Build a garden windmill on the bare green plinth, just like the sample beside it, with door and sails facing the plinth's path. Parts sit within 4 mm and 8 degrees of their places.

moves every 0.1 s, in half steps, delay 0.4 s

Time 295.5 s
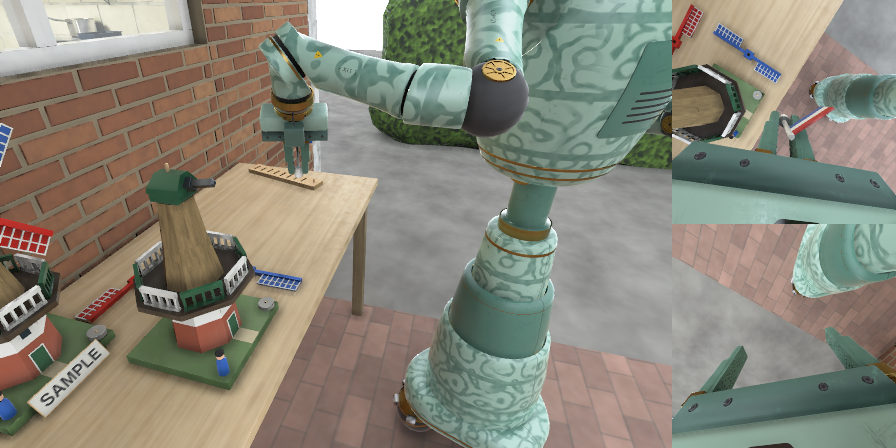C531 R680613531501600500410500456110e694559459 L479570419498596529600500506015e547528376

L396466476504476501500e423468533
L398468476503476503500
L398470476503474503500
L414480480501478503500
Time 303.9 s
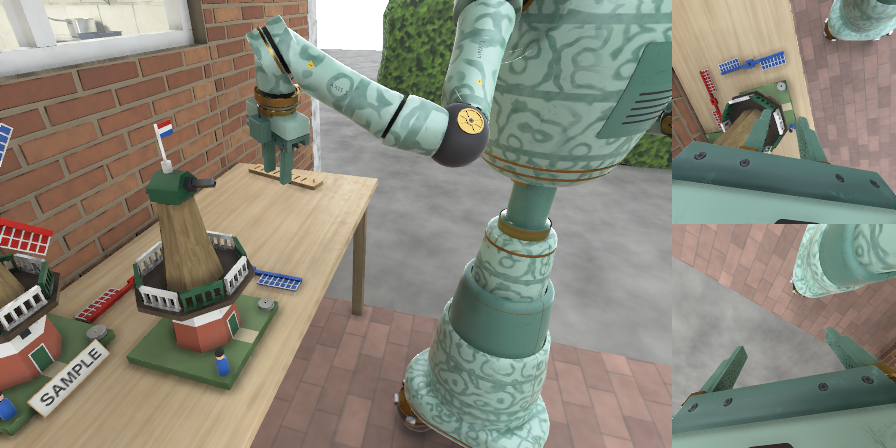C531 R680613531501600500410501456110e694559459 L474571412490598517567519428036e544544388

L545536528495536503500e542518512
L545536528495538503500e541512510
L545536528493538502500e542518520
L546534532493538502500
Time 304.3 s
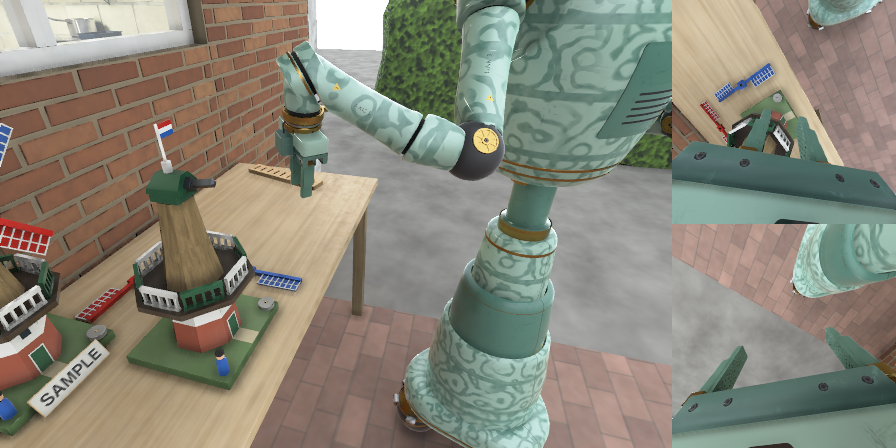C531 R680613531501600500410501456110e694559459 L484580417491599515543517411036e553552393

L545532534495538503500
L545530534495536503500
L545530534495536503500e543520536
L545528534495538503500e543518536
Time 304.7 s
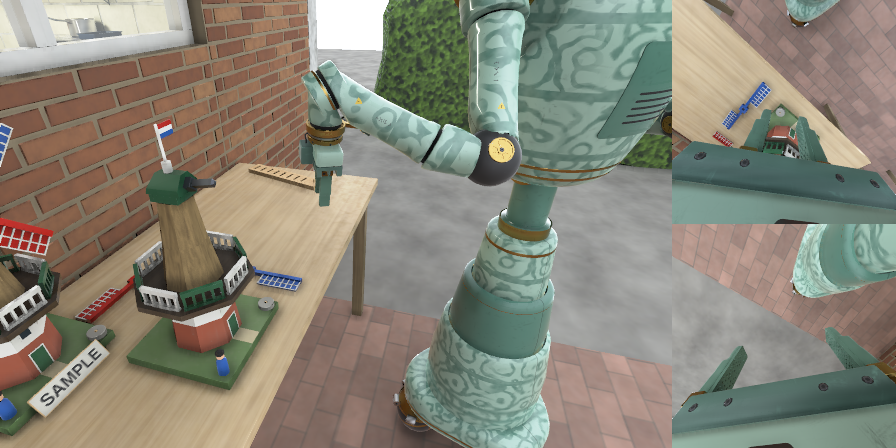C531 R680613530501600500410501456110e694559459 L494588423494599512516513402036e562556397

L546526539493538502500e540512530
L546524539494538500500e538508525
L546524539496538501500
L546522539496536501500
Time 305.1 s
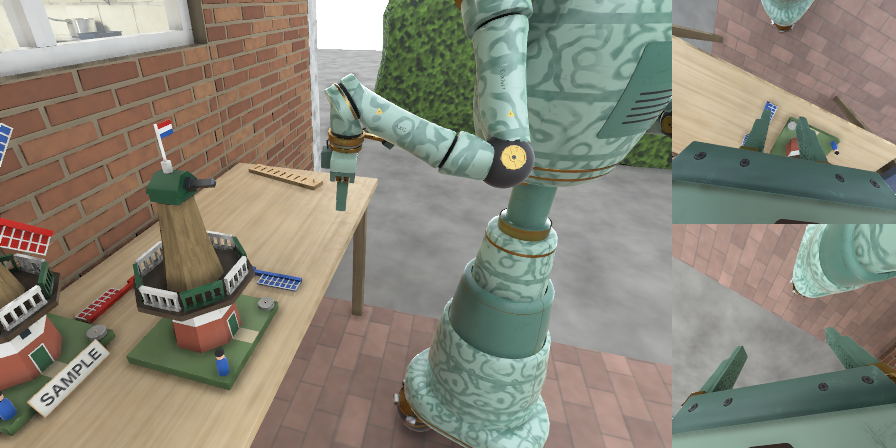C531 R680613531501600500410500456110e694559459 L504595431495599510487509401036e572561404

L547522541496538501500
L545522541496538501500
L544522540496538499500e519492494
L544522540496538499500e504486474
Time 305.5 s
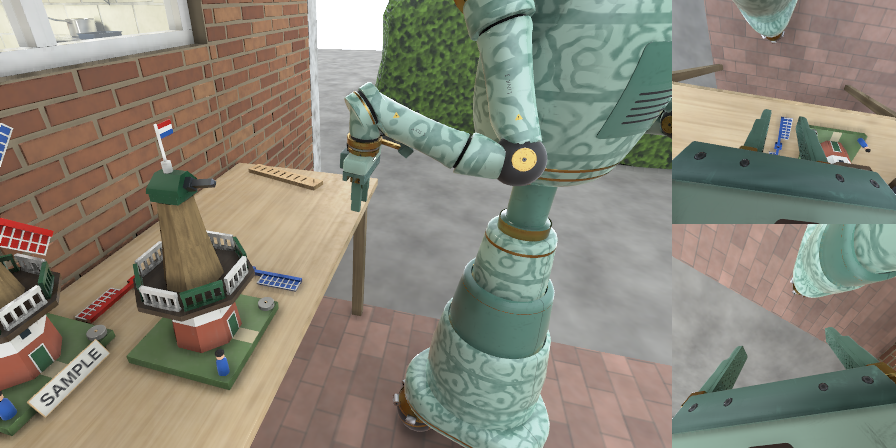C531 R680613531501600500410501456110e694559459 L514601439496600507459504409036e580563411

L544524540496538499500e500488475
L544524538496538499500
L544526538496536499500
L541528535496534499500
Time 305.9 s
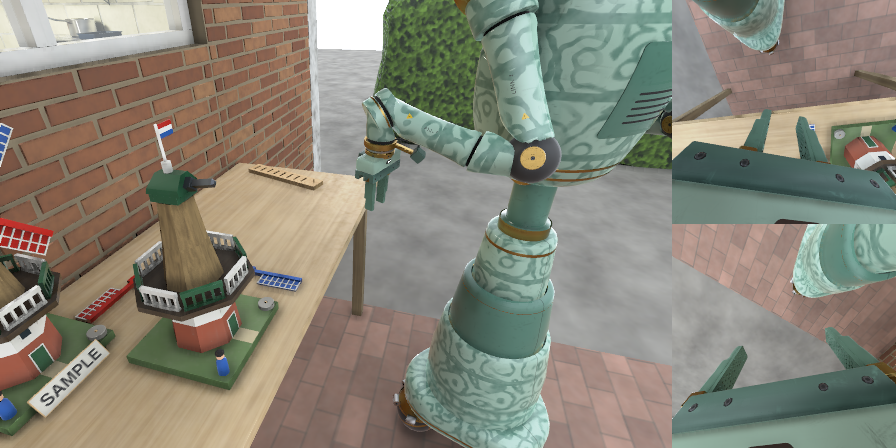C531 R680613531501600500410500456110e694559459 L523606448498600504435502424036e587562412

L530526525498528499500
L516520514498518499500
L506510506501510498500
hold
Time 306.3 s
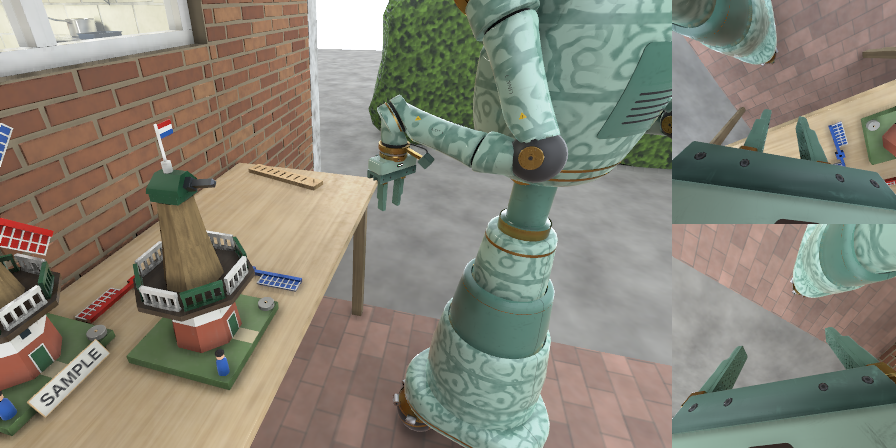C531 R680613531501600500410500456110e694559459 L533611456499600501416500445036e587560408

L500500500500500500500
hold
hold
hold
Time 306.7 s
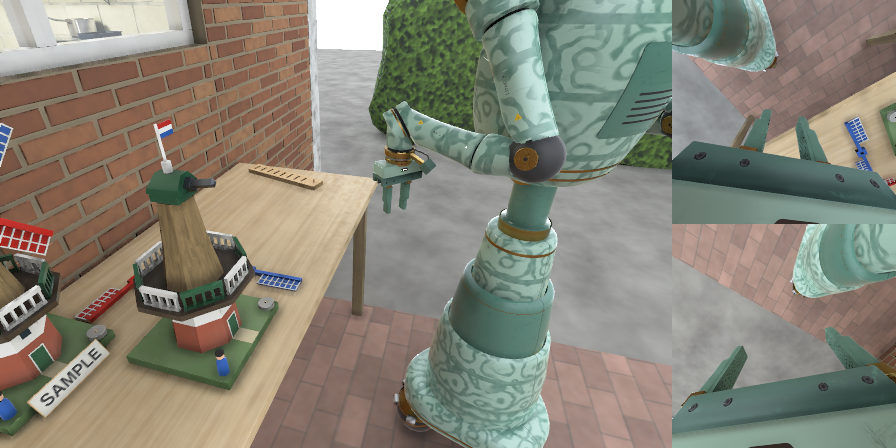C531 R680613531501600500410500456110e694559459 L536615459500600500410500457036e586560407

R503500503501498498500
R508502513504494495500
R513504523509488492500
R521506537513480487500
R528506549516474482500e499508515
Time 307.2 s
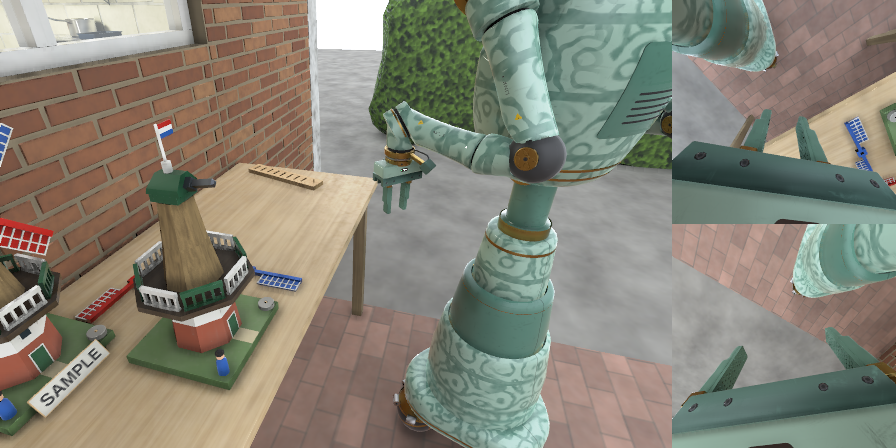C531 R680613531501600500410501456110e694559459 L536615459500600500410500456036e586560407

R534504562518468477500e498510518
R540500575522462472500e501512523
R543494586524454466500e504512527
R543486599524448460500e502512530
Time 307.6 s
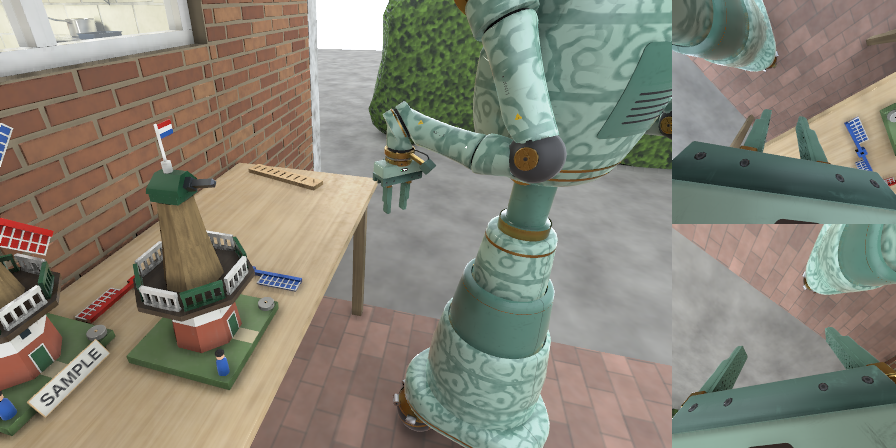C531 R683614537508599508417511446110e695560461 L536615459500600500410500456036e586560407

R543476610527444452500e503512535
R538466620527438446500e502514539
R529454626527434437500e503514541
R519440631526430429500e504512546
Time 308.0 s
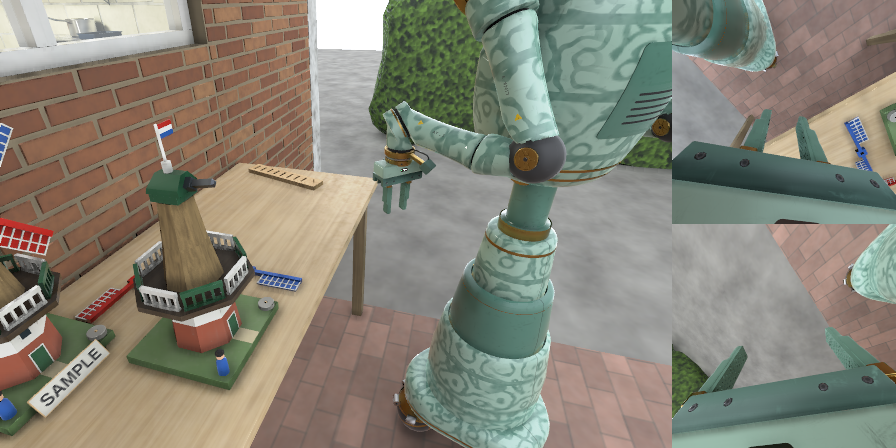C531 R692614554525593528442537428110e695563467 L536615459500600500410500456036e586560407

R504428632524428422500e502510549
R487418633524428415500e504510552
R468412626523428406500e503508554
R448412617524428398500e504506556
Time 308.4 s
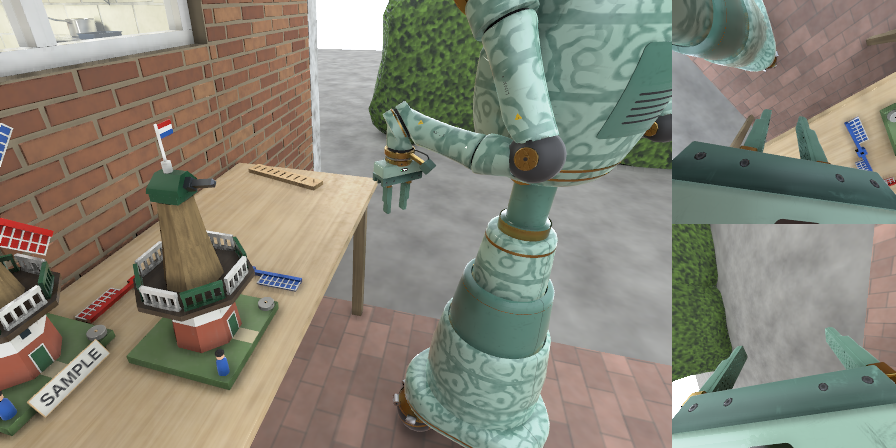C531 R699606580540570560501565424110e696565476 L536615459500600500410500456036e586560407

R430416607523428394500e504502558
R416424594523430387500e503500560
R404438579523432381500e505498561
R394458564524434379500e505496561
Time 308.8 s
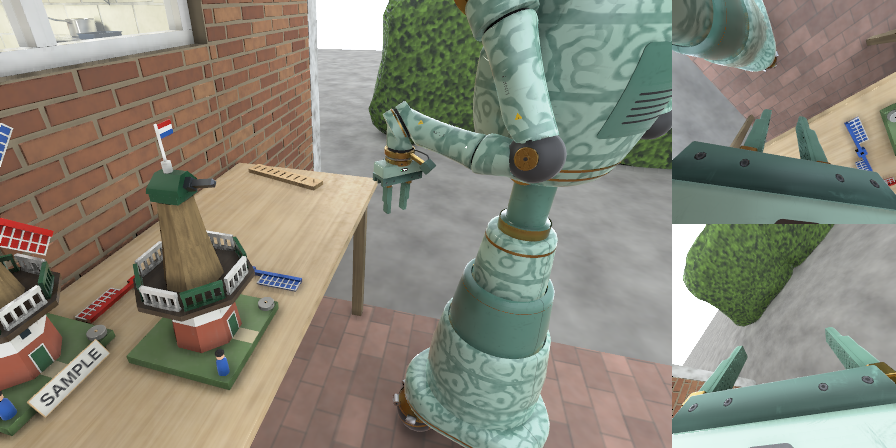C531 R695588608533531589576547455110e697568488 L536615459500600500410500456036e586560407

R392478550526436380500e504492563
R399502536526436380500
R412524523526436380500
R428546512525436382500e502484558
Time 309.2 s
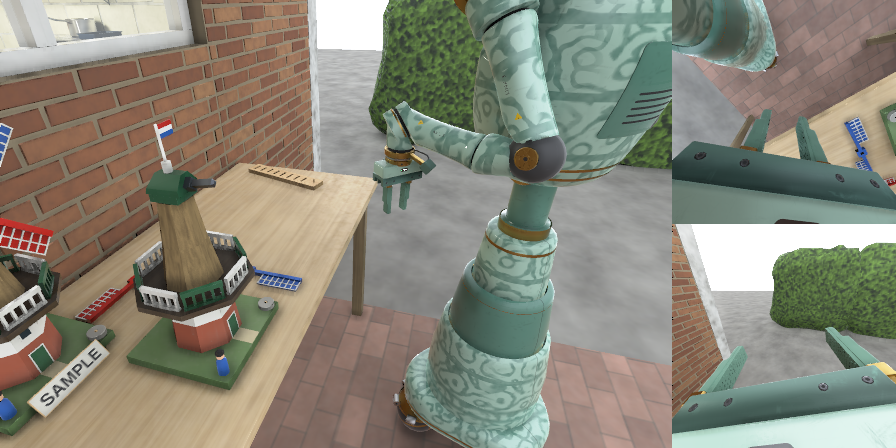C531 R676573628496501600595468504110e698568501 L536615459500600500410500456036e586560407

R446562503524436386500e500482557
R466574495522434391500e506478557
R489582488518432396500e508474558
R515582482514434403500e506474553
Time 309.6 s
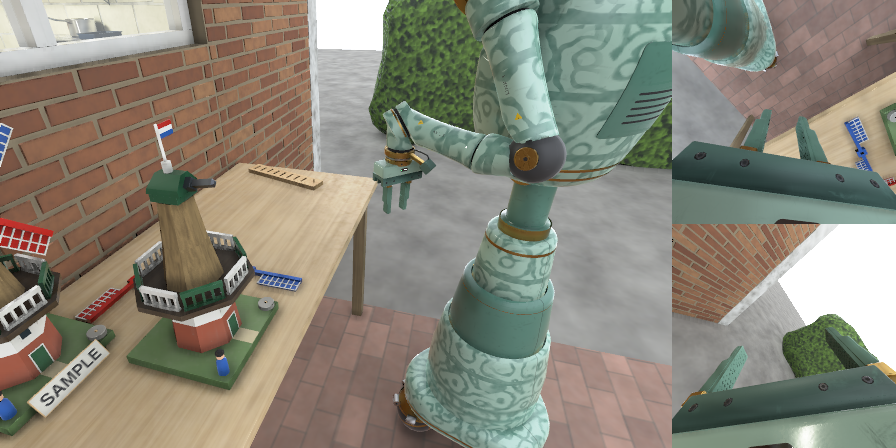C531 R656576635453507588525406521110e700565515 L536615459500600500410500456036e586560407

R537578479508434408500e504472550
R556572479503436415500e505472548
R571560477499440422500e504472544
R582548477495442429500e504472539
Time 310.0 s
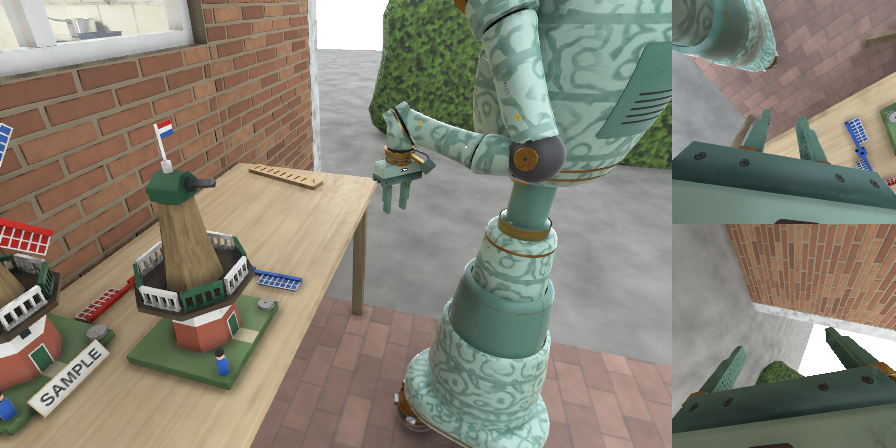C531 R650592634435542563444417497110e700561527 L536615459500600500410500456036e586560407

R591536476492446436500e505472535
R591524476489452444500e504476531
R588512477485456451500e501478528
R584504477483462456500e500480525
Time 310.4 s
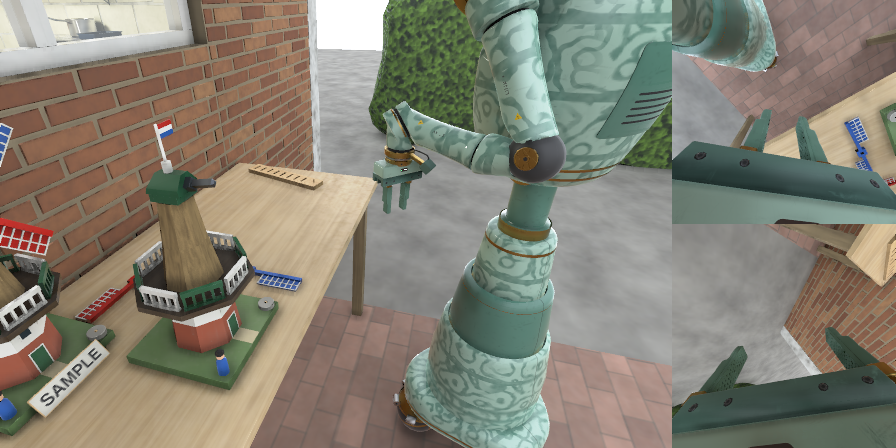C531 R663607629450579536416465459110e701555537 L536615459500600500410500456036e586560407

R576498481485468463500e501480522
R565494484487474470500e501482517
R554494484487478477500e501486515
R540492488489484482500e501490511
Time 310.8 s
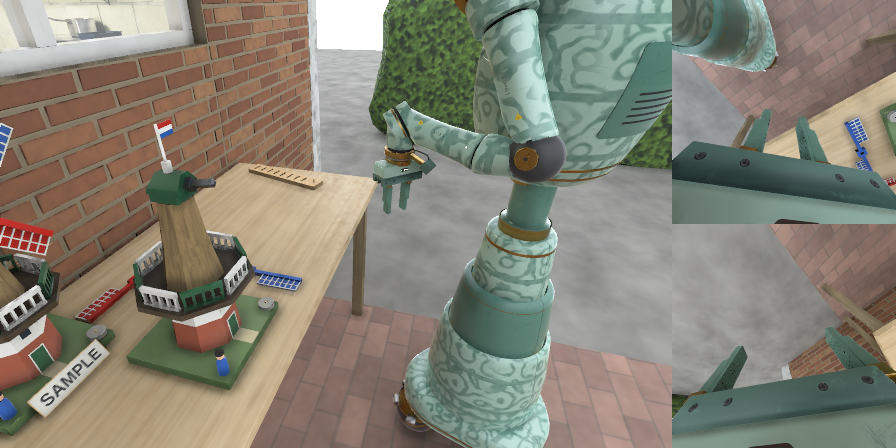C531 R683611624476596515427493432110e702550543 L536615459500600500410500456036e586560407

R526494492494490487500e500496506
R514496496496494492500
hold
hold
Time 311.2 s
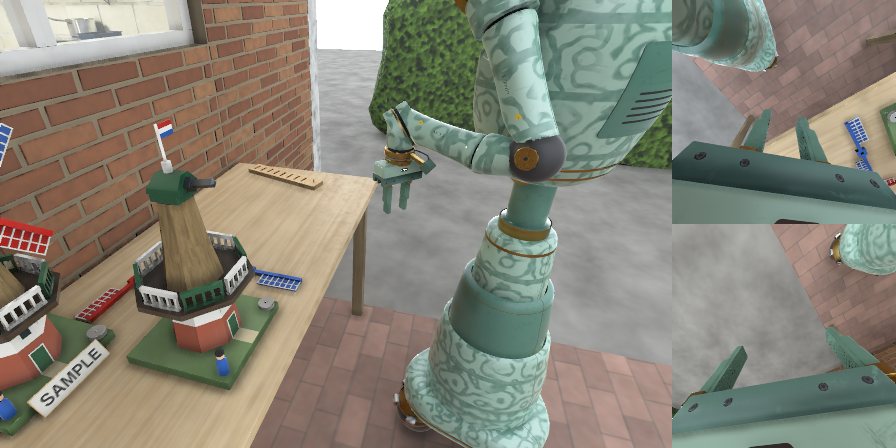C531 R696611621495600503441499419110e702546547 L536615459500600500410500456036e586560407

R499500497 L499498497
R496500480500504500500 L487492487500502500500
R491500457500508500500 L476484471498508499504
R486502430500512500500 L460474449496514499500
R478504408499514502500 L445468433494518500506
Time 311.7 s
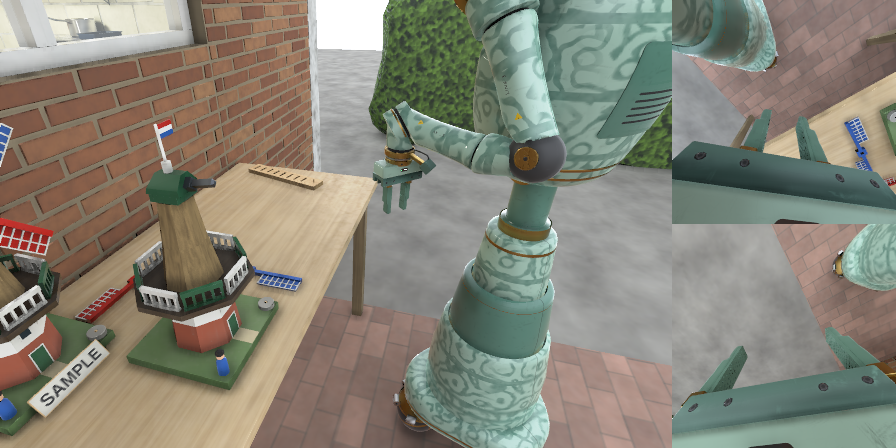C531 R699610620500600500444500417110e702546548 L536615459500600500410500456036e586560407

R476504397499516502500 L437464424494520500500
R475504392497518501500 L435462423494520500508
R476504391497518501500 L438460422492520499500e450470454
R477504393498518499500e522518410 L439460423492520497506e455468458
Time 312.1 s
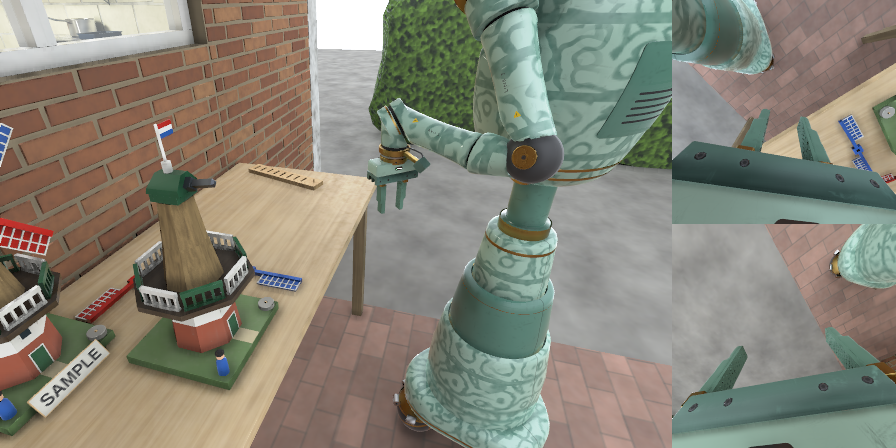C531 R697610611501600500439501420110e707551539 L531612453500600498408500461040e582558403

R477506393498518499500e515514410 L439462425494520498500e456464460
R476504395497518501500e513506411 L439464429494518500500e461464466
R476504395497518501500e509502410 L453472444494514500500e470472475
R477506393497518501500e503500408 L468480462496510499500e480482485
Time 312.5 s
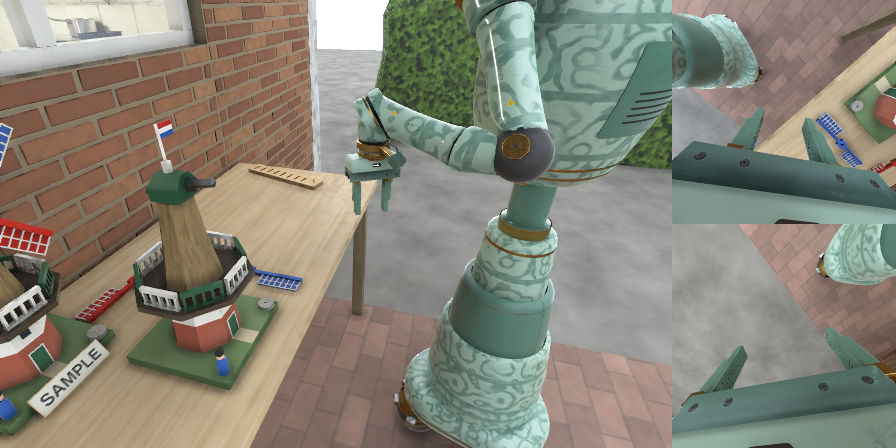C531 R692611589500600501430501429110e715556519 L518603437500600493403498476054e571552392

R477506393497518501500e500496405 L483490482
R477504393498516499500e494492405
R476504395498516499500 L501500498
R477504399500516500500
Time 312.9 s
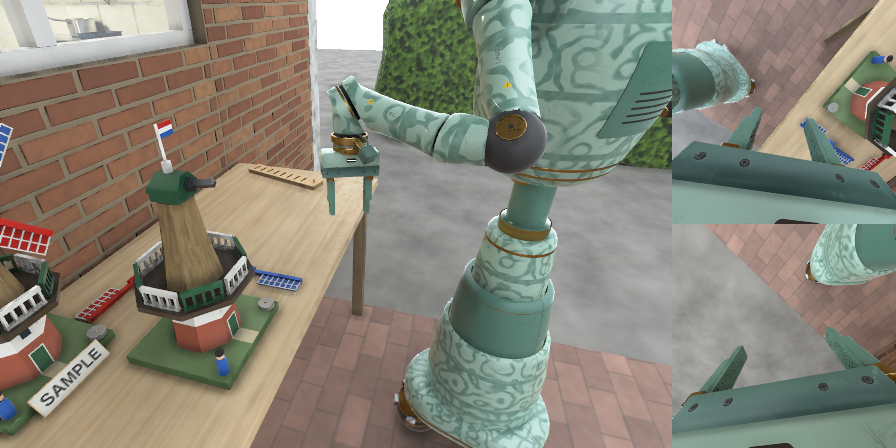C531 R687612566500600501421501439110e718558500 L505596422500599489401499489060e563545385

R482504422500514500500
R487502445497510501500
R494502473
hold
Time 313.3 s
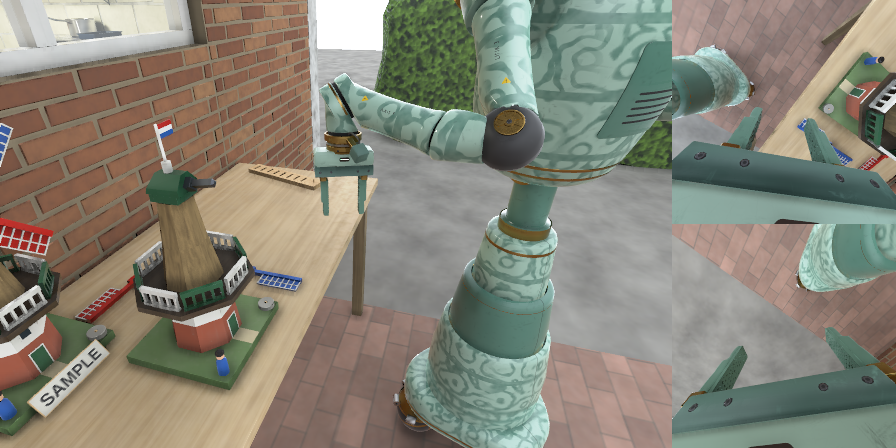C531 R682613543500600500414500450110e717556479 L503595420501599488400500491060e562544384

R500500500
hold
Re493504496
Re467512480
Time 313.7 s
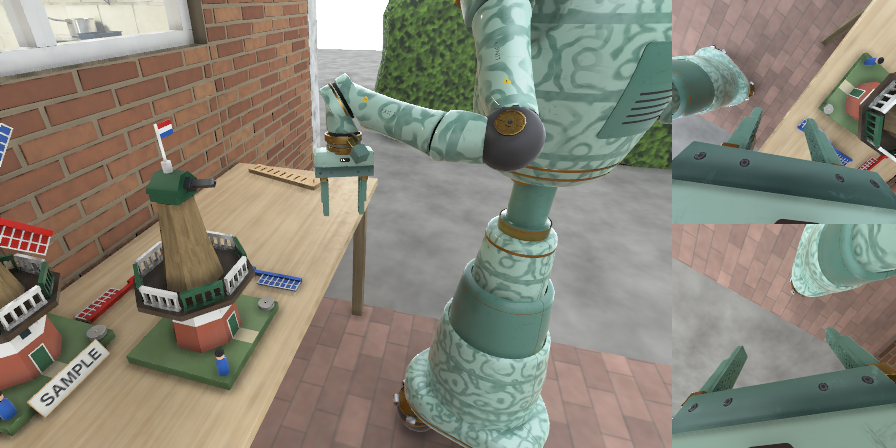C531 R679613530500600500410500456110e715553467 L503595419500599488400499491060e562544384

Re441520469
Re427522467
Re421522471
Re420518475
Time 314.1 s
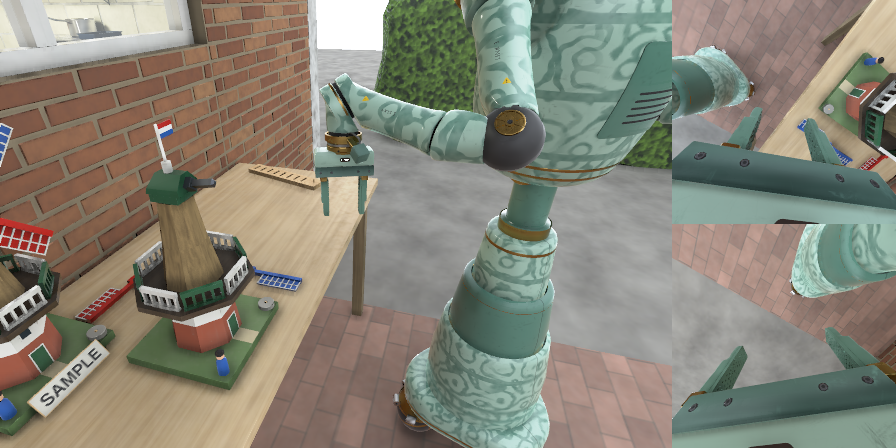C531 R679613530500600500410499456110e715553467 L503595420500599488400499491060e562544384

Re428514482
R500500500501500498500
Re484502497
hold
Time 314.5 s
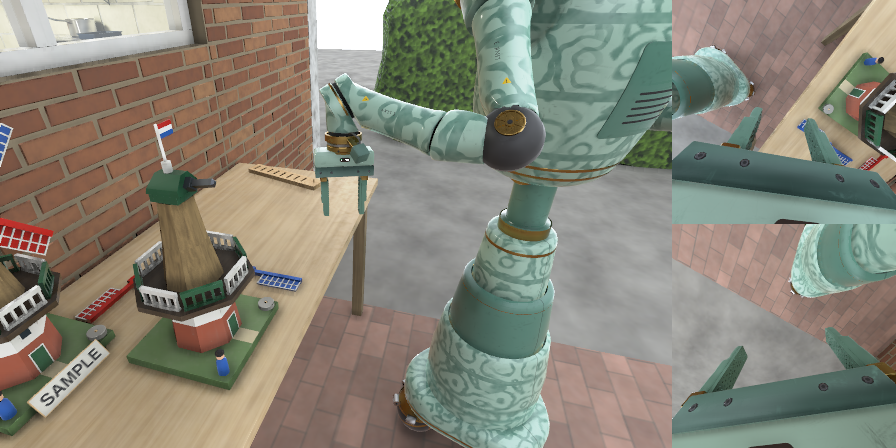C531 R679613530499600499410499456110e700558460 L503595419500599488400499491060e562544384

hold
hold
B501501499
B504506497
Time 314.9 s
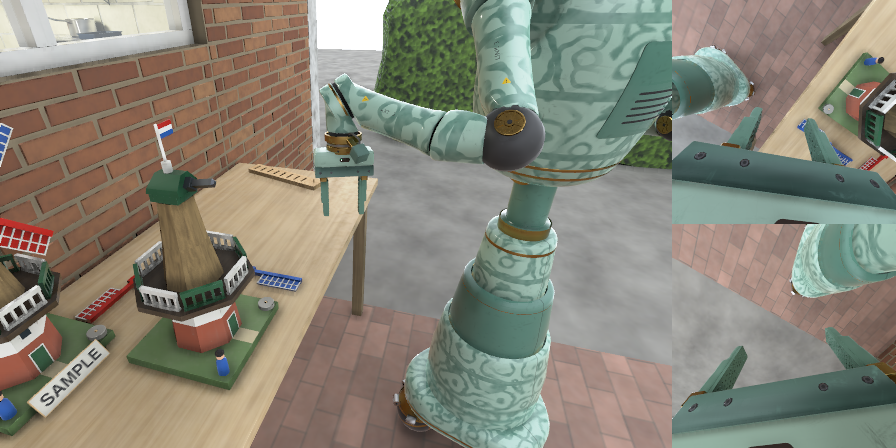C531 R679613530500600500410500456110e690559458 L503595419500599488400499491060e562544384

B511514492
B518523485
B525531480
B531538476
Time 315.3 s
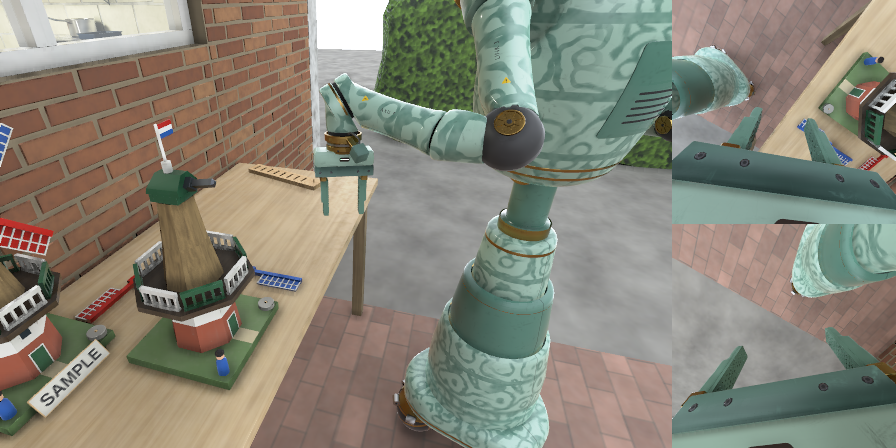C531 R679613530500600500410500456110e690559458 L503594420500599488400499491060e561544384

B536544472
B539547470
B541550469
B541550469
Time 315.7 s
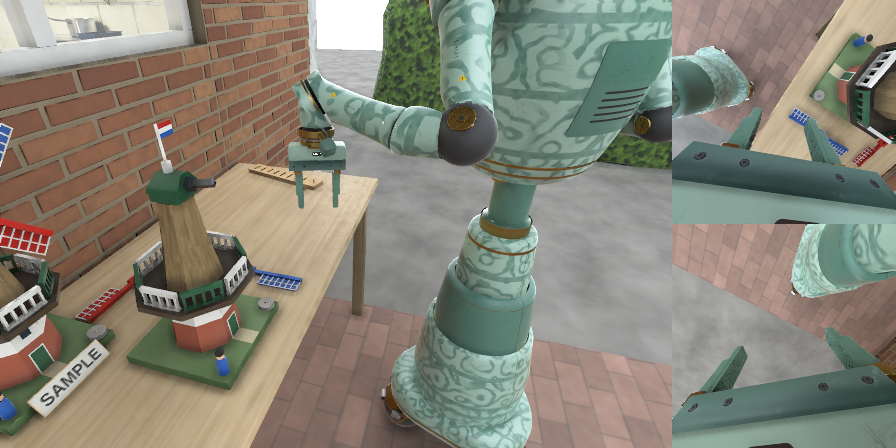C531 R668613530500600500408500461110e678559458 L487594429500599488400499496060e547544389

B539548470
B535543472
B532539475
B525531481
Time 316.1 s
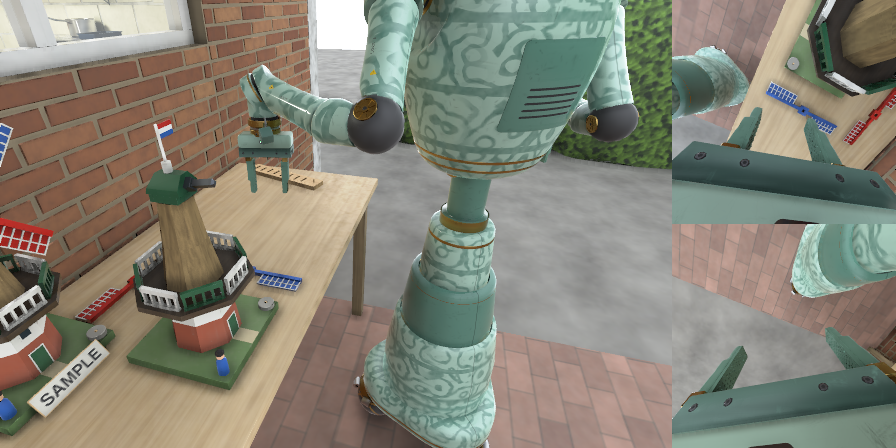C531 R648613533500600500405500469110e652559460 L458595448499599488400499505060e515544403

B518523486
B511515491
L505496497
hold
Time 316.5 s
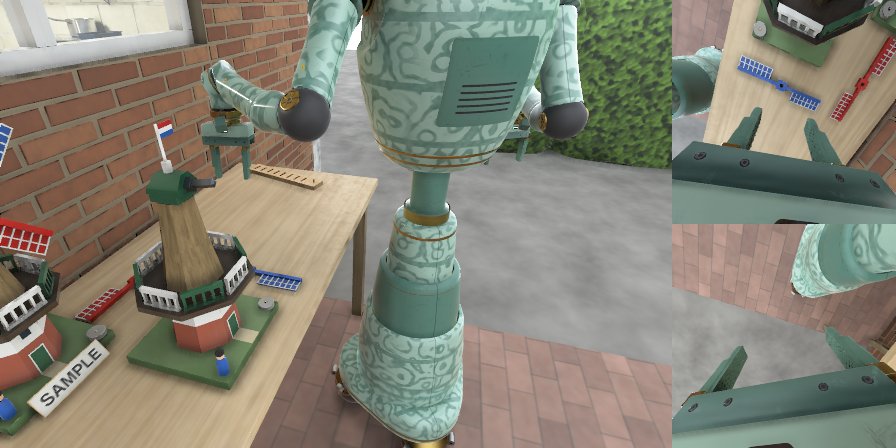C531 R630613536500600500403500477110e627559463 L434595467498599488401500513060e486544418

hold
hold
hold
hold
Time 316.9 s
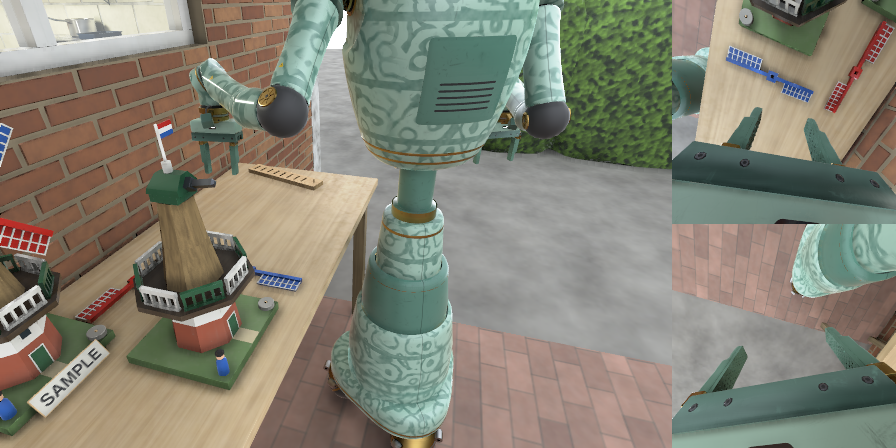C531 R625613537500600500402500479110e619559465 L428595472498599488401500515060e476544424

hold
hold
R500504500 L500502500e494494494
R500510500e503510499 L500510500e480484483
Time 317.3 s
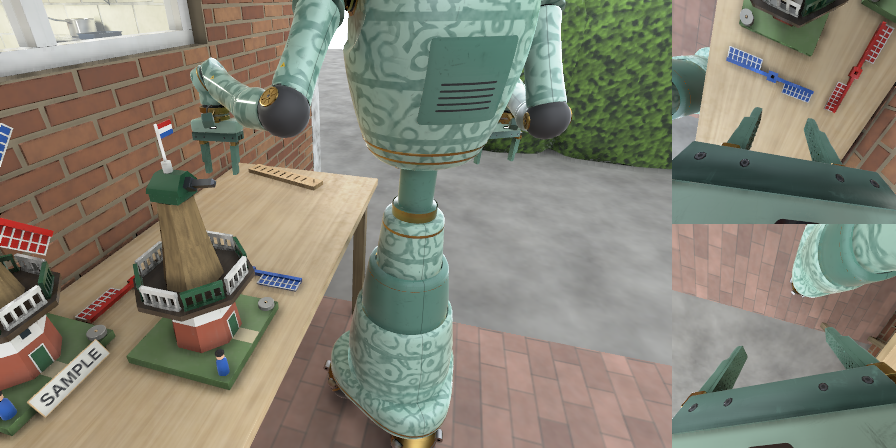C531 R626613537500600500402500479110e619559465 L428595472498599488401500515060e476544424

R500520500e504520499 L500520500e473482478
R500530500e504530499 L500530500e473490480
R500540500e506536500 L500540500e473498485
R500546500e506538500 L500546500e477506488
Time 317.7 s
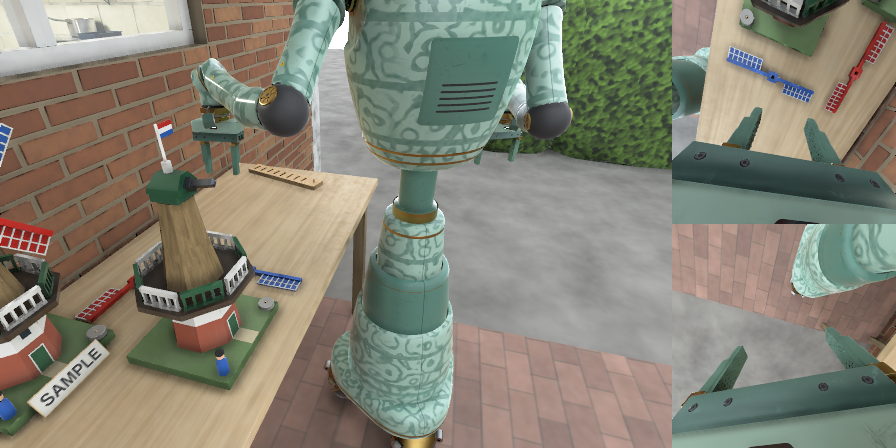C531 R626614537500600500402500479110e619560465 L428595472498599488401499515060e476544423

R500554500e508538501 L500554500e479512493
R500550500e508538501 L500548500500500500500e485516495
R500542500e504538499 L498540499e487518496
R500538500e502538501 L500538500e489518496
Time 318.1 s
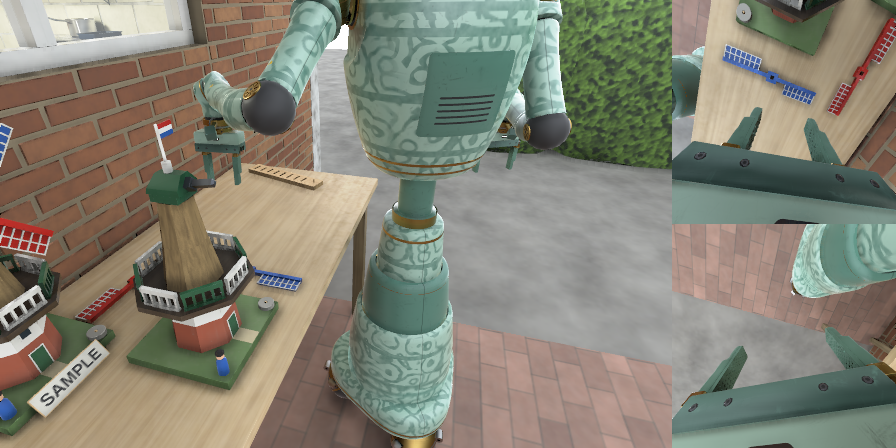C531 R626622537500600500402500479110e620565465 L428603472498599488401499515060e470541419

R500540500e504538501 L500540500e490520499
R500542500e506538500 L500542500e492522499
R501542498e506538500 L500542500e491524501
R501544498e504538501 L500544500e491524501
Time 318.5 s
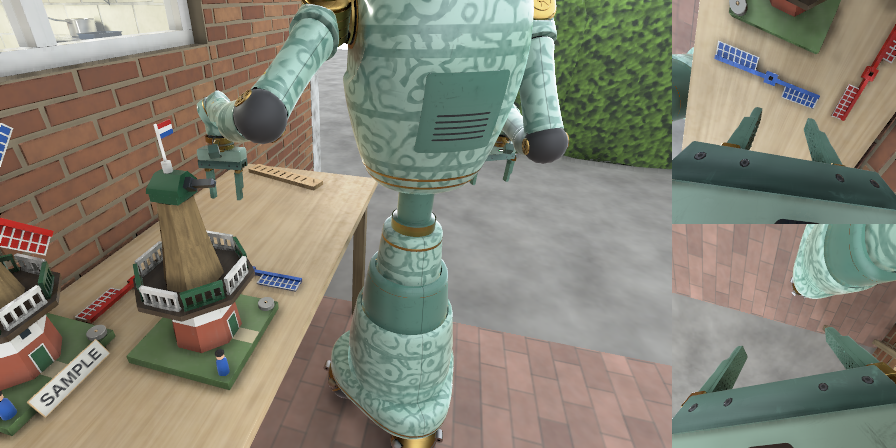C531 R626632537500600500402500479110e622574465 L428613472498599488401499515060e467545418

R500544500e504538501 L500542500e495526503
R500544500e506538502 L500542500e499532504
R500542500e506538502 L500542500e501536504
R500544500e508538503 L500546500e503538505
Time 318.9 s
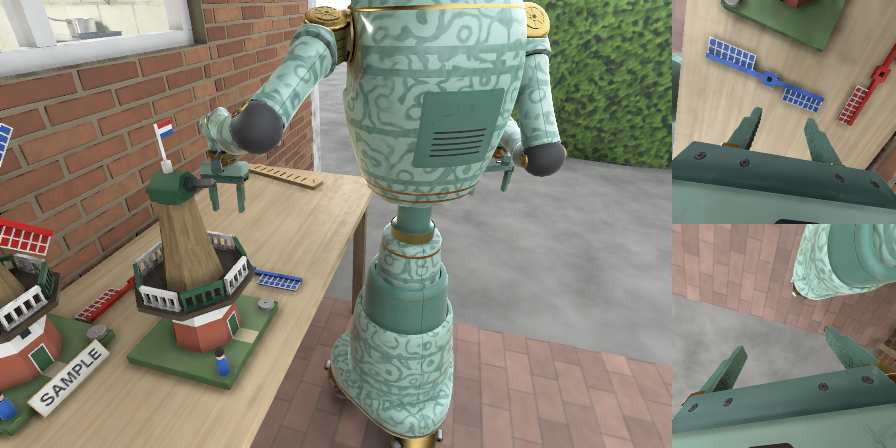C531 R626642537500600500402500479110e623582464 L428623472498599488401500516060e465550418

R500546500e508536503 L500546500e504540506
R500542500e508536503 L500542500e504538506
R500544500e508536503 L500544500e504540506
R500544500e509534503 L500544500e506540506
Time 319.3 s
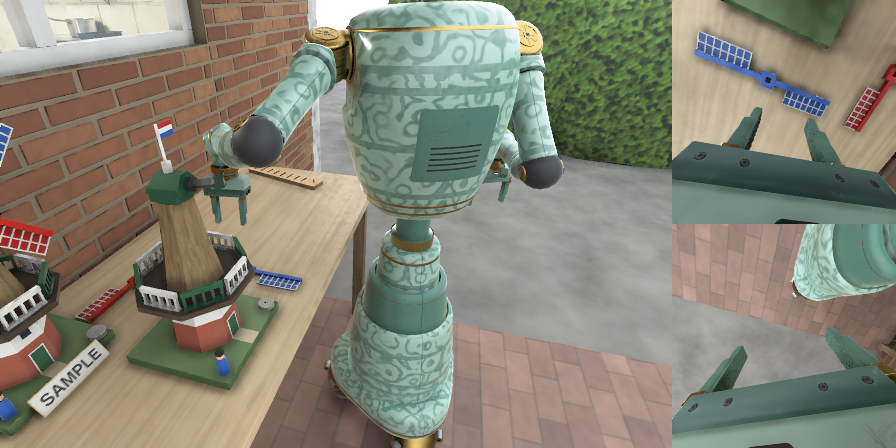C531 R626652537500600500402500479110e624591464 L428632472498599488401500516060e464556419

R502542501e509532503 L500542500e506538506
R502540501e512530502 L502540501e504534506
R500536500e512530502 L502536501e505532504
R500526500e512526502 L500526500e505526504
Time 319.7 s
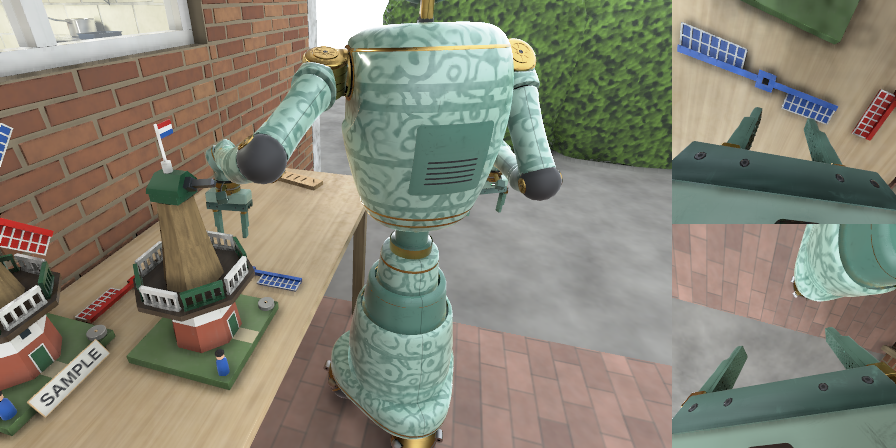C531 R626662537500600500402500479110e625599465 L428643472498599488401500516060e465565420

R500516500e516514501 L500516500
Re514502503 L500506500
hold
hold
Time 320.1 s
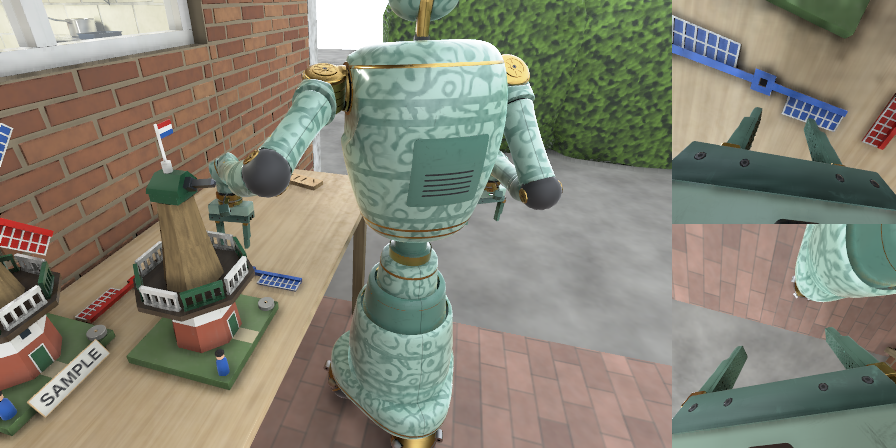C531 R626670537500600500402500479110e628605465 L428651472498599488401500516060e466573421

hold
hold
L481500494e503514503
L458498488500502500500e506530508
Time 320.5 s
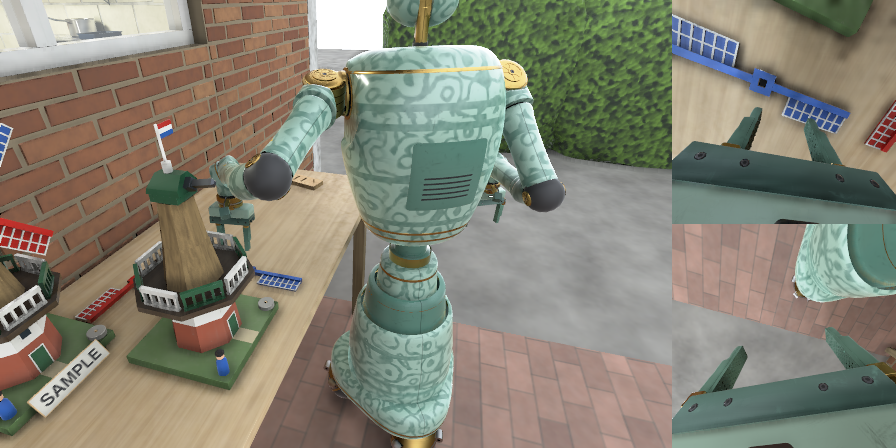C531 R626671537500600500402500479110e630607465 L428652472498599488401500516060e467575421

L432496481499506502500e502548520
L411496476497508501500e494562530
L401496473497506501500e482566540
L398496472497508501500e464542538
L398494472496508501500e449514533
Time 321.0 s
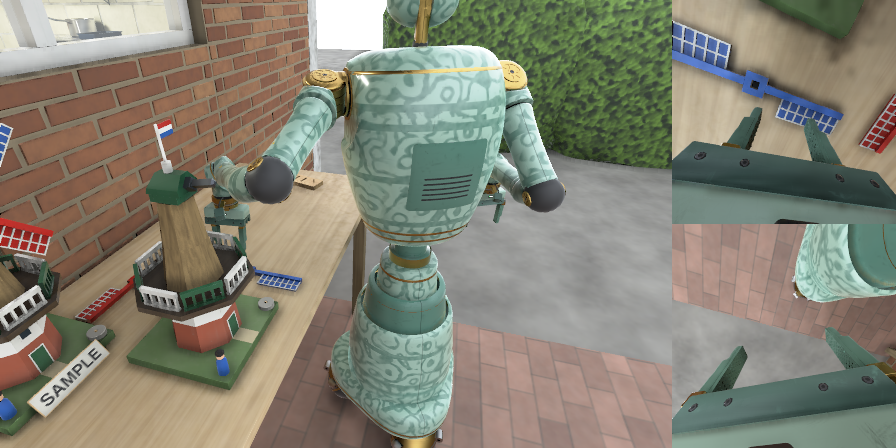C531 R626671537500600500402500479110e630607465 L424652471498599488401500516060e467578422

L396492471495508503500
L398494472497508503500
L398494472497508503500
L398494472497508503500
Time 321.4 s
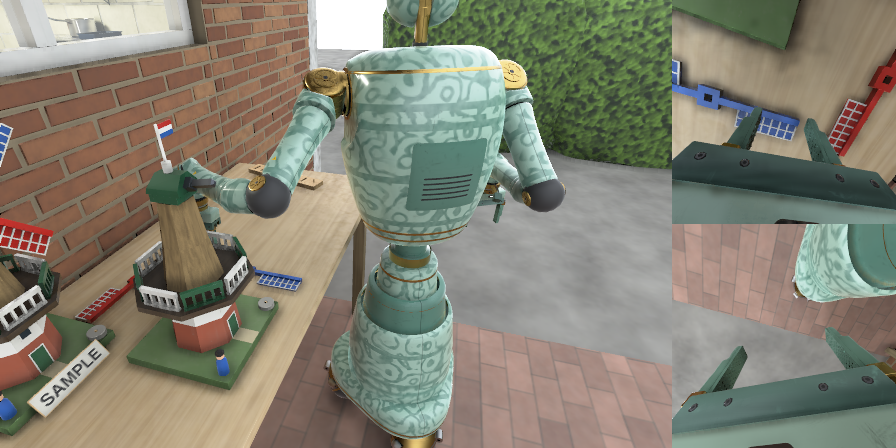C531 R626671537500600500402500479110e630607465 L404651466497599487402500522060e463589429

L401492473497506503500
L423494478497504503500
L448494487497504503500
L473496493
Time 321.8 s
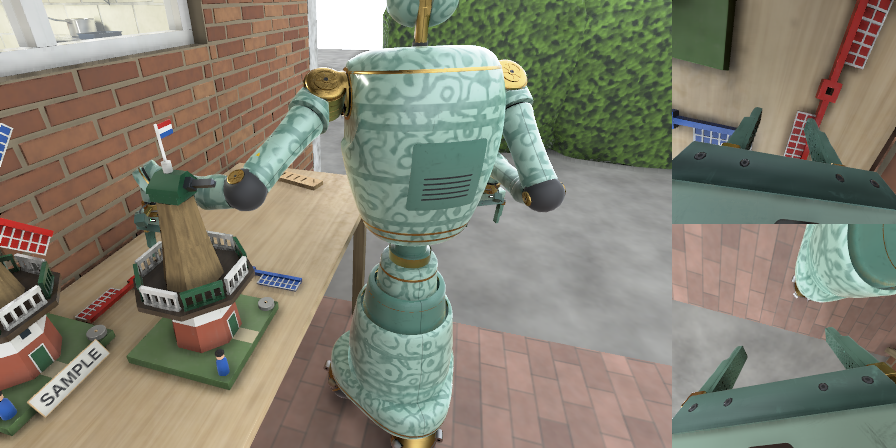C531 R626671537500600500402500479110e630607465 L381650459496599485404501527060e449588438

L491498497
hold
hold
hold
